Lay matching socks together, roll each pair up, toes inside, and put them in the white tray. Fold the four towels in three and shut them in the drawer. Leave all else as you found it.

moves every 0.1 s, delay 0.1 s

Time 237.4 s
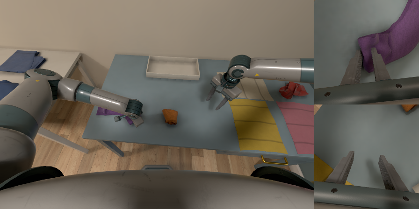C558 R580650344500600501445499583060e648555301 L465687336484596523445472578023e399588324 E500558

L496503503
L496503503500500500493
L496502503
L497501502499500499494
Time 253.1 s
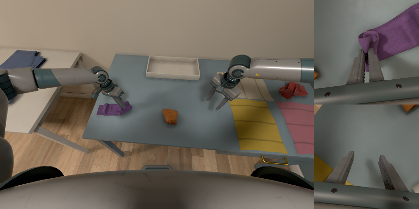C558 R581650344500600501445499583060e649555300 L448676354526596489412528539009e373574311 E500558

L488499502496487489500
L488501502497488489500
L487502502497488488500
L488504502498488488500
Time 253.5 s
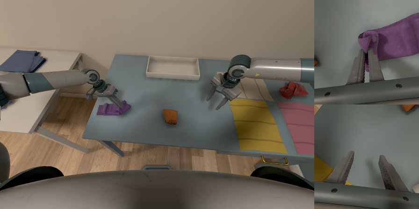C558 R581650344500600501445499583060e649555300 L444676355541591490412542523009e366577304 E500558

L488505502498488488500
L490506501498488488500
L490506501498489488500
L491507501498490489500
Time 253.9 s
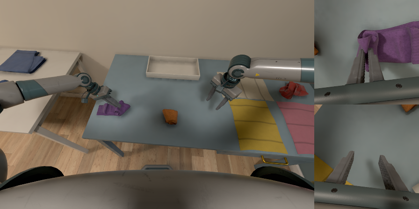C558 R581650344500600501445499583060e649555300 L440678356552585494416553512009e363580298 E500558

L491508500499491490500
L493509500499492491500
L495507500500494493500
L498505499500496496500
